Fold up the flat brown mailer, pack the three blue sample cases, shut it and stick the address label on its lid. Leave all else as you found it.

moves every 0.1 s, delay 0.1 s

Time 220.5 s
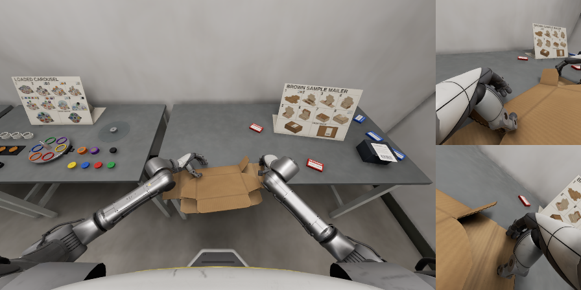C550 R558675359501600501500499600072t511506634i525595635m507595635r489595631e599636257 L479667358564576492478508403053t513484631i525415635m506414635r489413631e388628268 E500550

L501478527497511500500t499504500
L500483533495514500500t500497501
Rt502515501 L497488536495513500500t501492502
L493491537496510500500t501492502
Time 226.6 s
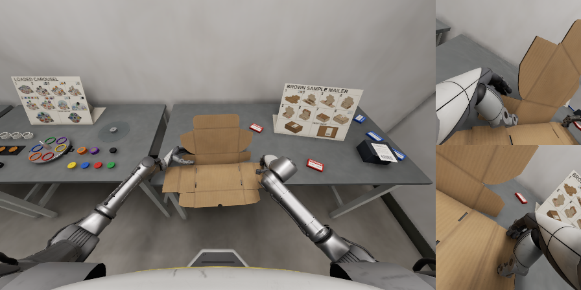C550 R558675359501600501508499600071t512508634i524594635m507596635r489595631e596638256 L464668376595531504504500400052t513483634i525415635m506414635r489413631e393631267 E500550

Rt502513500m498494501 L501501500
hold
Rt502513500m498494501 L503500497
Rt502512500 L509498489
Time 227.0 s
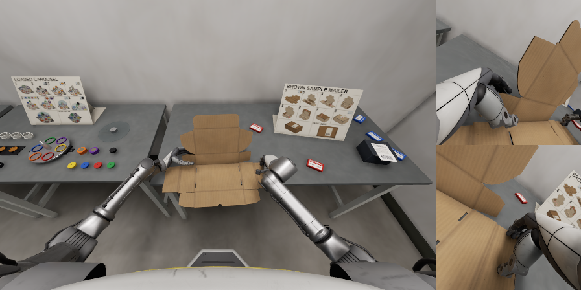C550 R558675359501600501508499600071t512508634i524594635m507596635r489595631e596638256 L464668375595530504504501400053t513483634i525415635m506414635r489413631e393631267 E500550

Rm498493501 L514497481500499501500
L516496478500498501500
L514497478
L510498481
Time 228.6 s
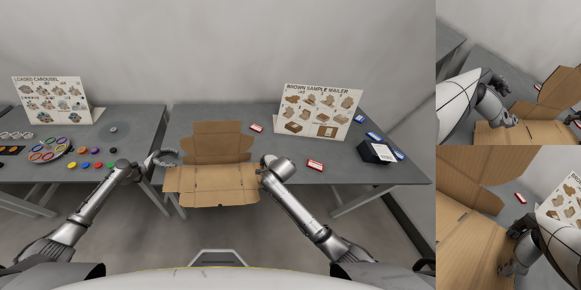C550 R558675359501600501508499600071t512508634i524594635m506595636r489595631e596638256 L442665370595531506506501400053t513484634i525415635m506414635r489414631e384627259 E500550

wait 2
Rm499495500
hold
L502499500
hold
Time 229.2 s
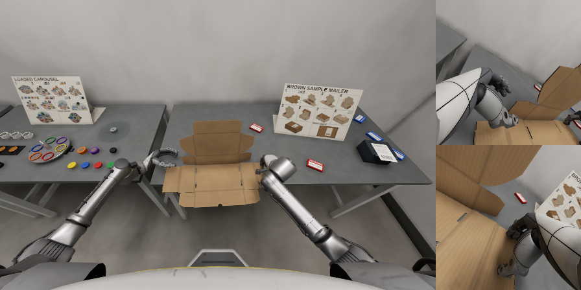C550 R558675359501600501508499600071t511507634i524594635m506594635r489595631e596638256 L442665370595531505506501400053t513484634i525415635m506414635r489414631e383627259 E500550

hold
R499504496t501509500i500498500m500496500r500499500 L503495490503505510500
R499492496501500501500t501507500i500495500m500494500r500495500 L505491481506510520500
R495483496501490501500t501506500i500494500m500495500 L505487475507512525500
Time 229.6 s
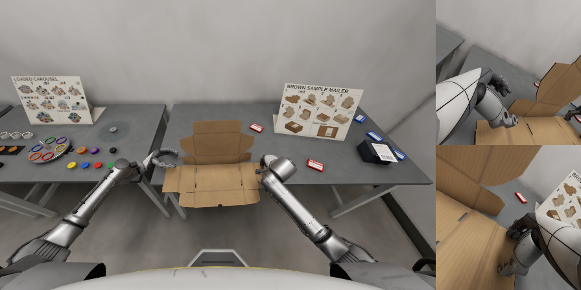C550 R558675358501600500509500600065t512512634i524593635m506593635r489595631e596638255 L442664367592539502501503400053t513484634i525415635m506414635r489414631e381625258 E500550

R492478496501479500500t500503500i500495500m500495500r500495500e529484509 L505486473507513525500
R489479495501473500500t500505500m500498500r500495500e536478513 L506487472508513526500
R489481495500472501500t501518498i500491500m500495500 L508489473508513526500
R488482496499471501500t500499500i500498500m500498500r500498500 L512490471509512525500
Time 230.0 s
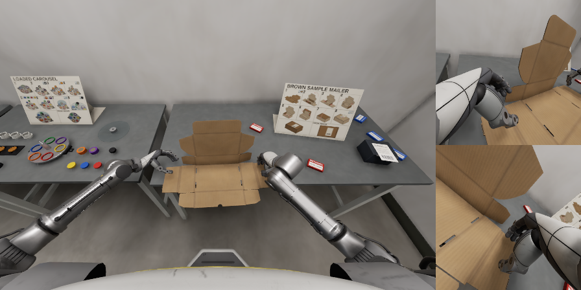C550 R554667356501600501480499598053t513518634i524587635m506587635r489587631e605633257 L443660356571570493481511402053t513484634i525415635m506414635r489414631e368614255 E500550

R487483497499471500500 L517492468510511524500
R484486497499471500500 L528496460514509521500
R481490497499471501500 L539500453517506518500
R475495498499471501500 L546502449519504515500
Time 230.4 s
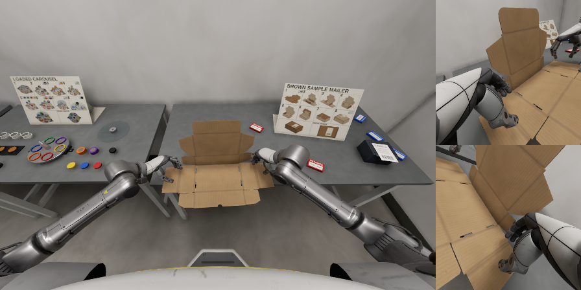C550 R548661355501600500443500582053t513516634i524585635m506585635r489587631e617622265 L451658342544590499463517409053t513484634i525415635m506414635r489414631e368616248 E500550

R471500499500472501500 L548503449520503514500
R468503500500472501500 L549505450520502514500
R467504501500471500500 L549508452520502512500
R466506501500471500500 L549518460518502506500
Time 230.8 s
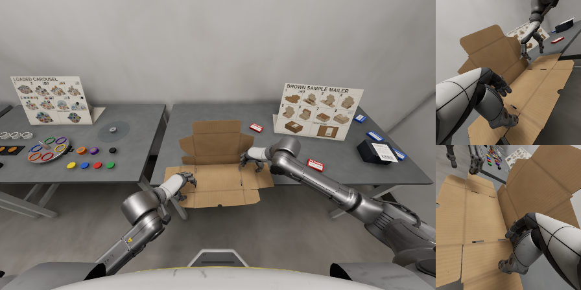C550 R536662355500600500415500553053t513516634i524586635m506585635r489587631e619615278 L469660323526594523455533417053t513484634i525415635m506414635r489414631e389632225 E500550

R464511502499472500500 L548531471516501500500
R465522504499475501500 L541545486511501497500
R467531505500480501500 L530551498507501497500
R479534503500488500500 L515536502
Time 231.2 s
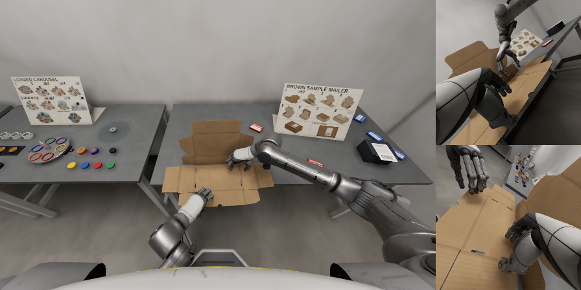C550 R522669357500600500402500519053t513516634i524586635m506585635r489587631e611611294 L487673314525588541454548425053t513484634i525415635m506414635r489414631e416636202 E500550

R490528501 L505515501501500499500
R498516499
Rt500501500i500503501m500503501
Rt500502500
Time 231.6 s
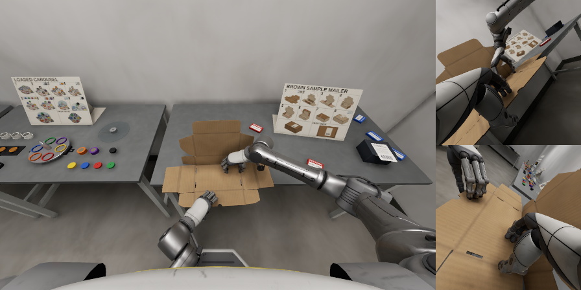C550 R518676359499600501401499512052t513515634i525583634m506583634r489586631e605613298 L490679315526587543454550426053t513484634i525415635m506414635r489414631e423638201 E500550

Ri500504502m501504502
Rt500503501i500505502m501505502
hold
Ri500506501m500506501 L498500500
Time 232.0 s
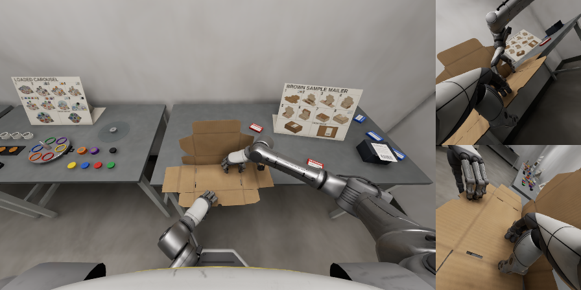C550 R518675359499600500401498512052t513515634i525583635m507583635r489586631e605613298 L490679315526587542454550426053t513484634i525415635m506414635r489414631e423638202 E500550

Ri500507501 L497500501
Rt500503500
Ri500508501m500504501 L499499501
hold
Rt501503499
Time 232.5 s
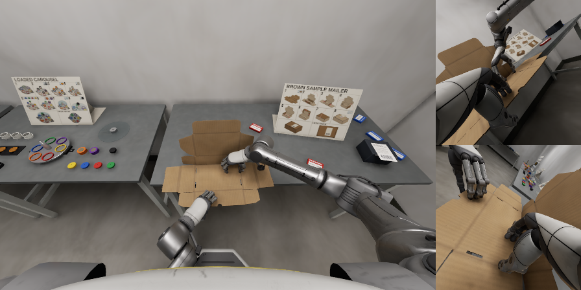C550 R518675359499600500401499512053t513516635i525583635m506586635r489586631e605613298 L489679316526587542454550426053t513484634i525415635m506414635r489414631e422638202 E500550

Ri500509501 L499496508
L497490522
Ri500510501 L496480528
L497469523498500501500
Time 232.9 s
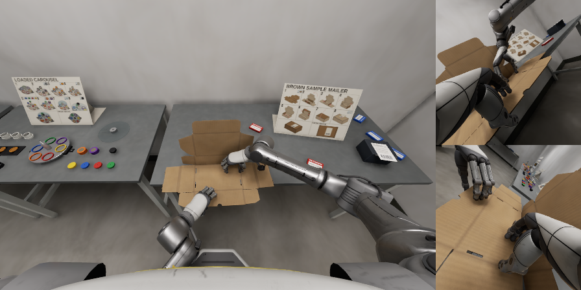C550 R518675359498600500401498512053t513516634i524584635m506587635r489586631e605613298 L488675322526587542454549426057t512488634i525415635m506414635r489414631e419640209 E500550

L499463522497500502500
Rm501501501 L501464528494501503500t501491500
Ri502509500 L501473536492501505500t502489500
Ri503509500m501500501 L500485542490500506500t502488499
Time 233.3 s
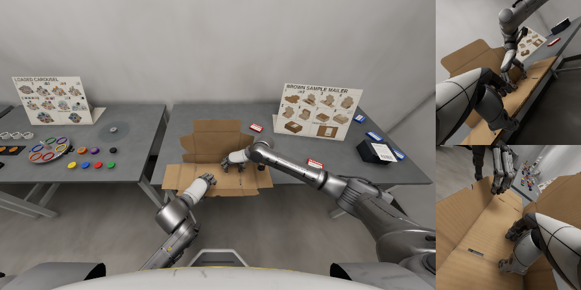C550 R518675359498600501401498513053t513517634i523585635m506588635r489586631e605613298 L488663332522591535452542423059t512490634i525415635m506414635r489414631e414643227 E500550

L500497544490500506500t502488499
Rt500501501m501499502 L500507544491500506500t502488499
Ri502507501 L499511534493500505500
Rm501499502 L500507518t502490500
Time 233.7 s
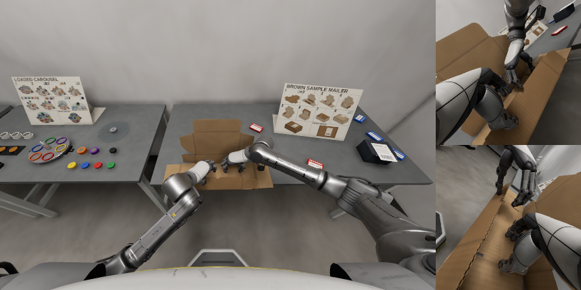C550 R518675359498600501401498513056t513516634i526590635m506587635r489586631e605613298 L488664346515596524450528418055t513486634i525415635m506414635r489414631e414643246 E500550

Ri501503500m501499501
Ri500502500m501499501 L500500501
Ri500501500
Ri500500501 L499499499498498501500t501497500i500497500m500497500r500497500
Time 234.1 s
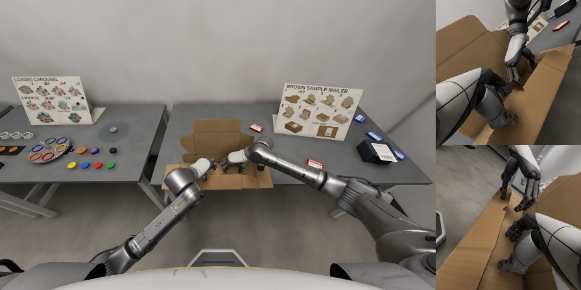C550 R518675359499600501401499513056t513516634i526590636m506587635r489586631e605613298 L488664348514597522450526418051t513482634i525415635m506414635r489414631e415643251 E500550

Ri500499500m501498501 L496496494495494502500t500502500i500493500m500494500r500493500
Ri500499500 L495495492492489504500t499508500i500490500m500491500r500490500
Ri500498500 L495498493490484504500t498514500i500490500m500490500r500489500e522505502
L497501496489482504500t497518500i500490500m500489500r500490500e516502512
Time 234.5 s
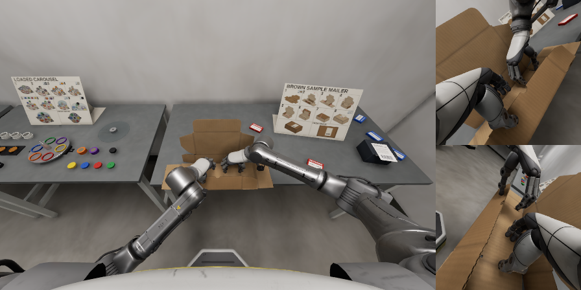C550 R518675359499600501401499513056t513515634i526589636m506586635r489586631e605613298 L486663346508599515458517411064t512487634i525406635m506406635r489405632e418644251 E500550

Rt500503499i499497500 L497504498488481504500t497519499i500490500m500489500r500490500e507498521
Ri499496500 L497505499488482503500t498515498i500493500r500493500e507497523
Ri499495500 L497505500488482502500t499509498e508497524
R503512496499499498500 L498505500487482502500t500503499e505496527
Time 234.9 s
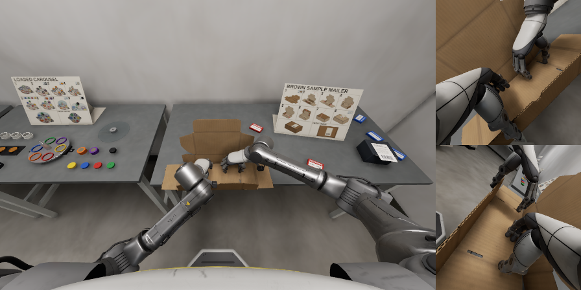C550 R518675359498600501401498513056t513515634i525589635m506585635r489586631e605613297 L484665344502600498486498401101t509511632i525394635m506394635r489394632e424644259 E500550

Rt501504500i499494500 L497506501487482502500t500499500e501493530
Rt501505500 L496508500488483501500t500497501e499493526
Ri499493500 L497512497489485501500t501496501e503496516
L498515495492489501500t501494502e506500505
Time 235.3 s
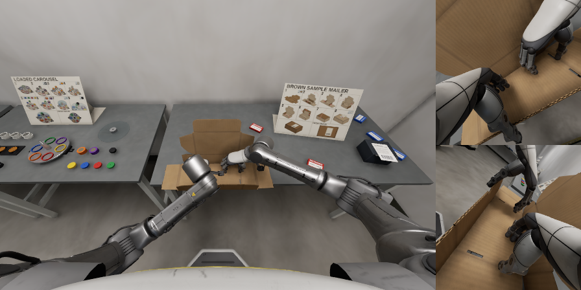C550 R518675358498600501401498513056t513514634i525588636m506585635r489586631e605613297 L483667343503599483508483402101t509511632i525394636m506394635r489393632e424642267 E500550

Rt501506500i499492500 L500517494496494500500t501493502e504502496
Rm501500501 L500518494t501494502
Rt501507500i499491499 L500518495t501495501
L499518496t501496501
